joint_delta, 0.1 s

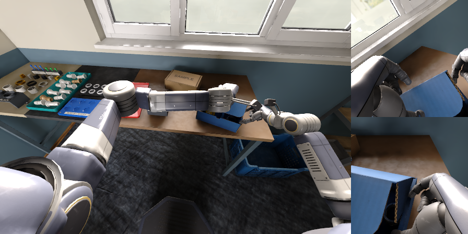R joints 69 54 -75 96 54 -55 47, 568 -257 86, 20 53 -82, 95 -32 3, 43, tips 20 8 125, 16 87 125, 6 44 73, -10 41 64, -21 40 58. L joints 1 83 -87 81 29 -62 80, 569 -163 171, 31 -26 -91, -89 24 -38, 33, tips 16 -13 125, 15 -78 126, 6 -44 74, -10 -40 66, -22 -39 59. Torso joints 496. Base. Head 10 50. Camera 106 13 573, 63 11 -77, 17 -99 0

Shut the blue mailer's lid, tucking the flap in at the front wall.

R494501496487508495493499t495499500i499498501m500500500r500500500l501500499 L499476484497448516523498t500498500i500499500m500500500r500500499l500500500 B500500500 E500500
